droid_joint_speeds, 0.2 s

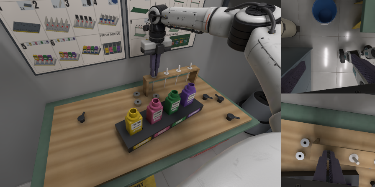R joints 107 43 -114 58 -73 86 22, 579 -397 145, 0 0 -100, -18 -98 0, 7. L joints 126 102 -122 143 -92 97 -137, 250 360 98, 0 0 -100, 0 -100 0, 128. Torso joints 391. Base. Head -32 42. Camera 141 -44 507, 63 -40 -67, -53 -85 0

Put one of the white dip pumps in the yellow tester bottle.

[0.09, 0.00, 0.02, 0.01, 0.00, 0.10, 0.01, 1.00, 0.00, 0.01, 0.00, 0.00, 0.00, 0.00, -0.01, 0.00, 0.000, 0.000, 0.000, 0.00, 0.00, 0.00]
